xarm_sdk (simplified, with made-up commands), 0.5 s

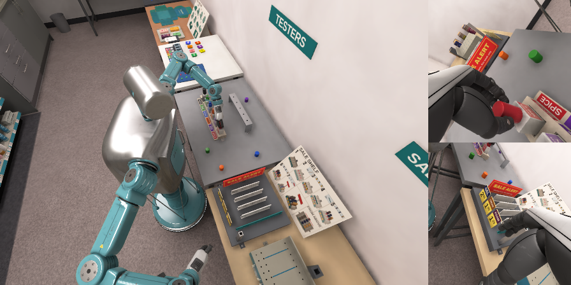R 278 -485 188, 0 0 -100, 51 86 0, 96, tips 15 -12 123, 24 105 124, 4 106 125. L 346 293 113, 15 1 -99, -19 98 -2, 18, tips 14 -29 124, 23 -63 124, 5 -62 124. Base. Camera 355 -536 1114, -4 56 -83, 100 4 -2
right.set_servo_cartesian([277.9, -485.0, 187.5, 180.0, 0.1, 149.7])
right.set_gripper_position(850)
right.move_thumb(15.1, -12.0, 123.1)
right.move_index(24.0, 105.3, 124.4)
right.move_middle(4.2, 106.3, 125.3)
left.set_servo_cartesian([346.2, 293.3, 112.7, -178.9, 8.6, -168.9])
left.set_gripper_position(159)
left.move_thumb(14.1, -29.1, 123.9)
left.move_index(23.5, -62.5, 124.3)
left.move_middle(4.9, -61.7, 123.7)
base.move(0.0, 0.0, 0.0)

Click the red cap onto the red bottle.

right.set_servo_cartesian([279.9, -484.0, 188.0, 180.0, 0.0, 149.6])
right.move_thumb(15.0, -12.0, 123.1)
right.move_index(23.2, 105.6, 124.3)
right.move_middle(4.1, 106.3, 125.3)
left.set_servo_cartesian([346.2, 295.4, 114.3, -179.0, 7.9, -169.0])
left.set_gripper_position(27)
left.move_thumb(18.2, -59.6, 112.0)
left.move_index(21.6, -50.1, 120.6)
left.move_middle(5.0, -47.6, 117.7)
base.move(0.1, -0.1, 0.0)
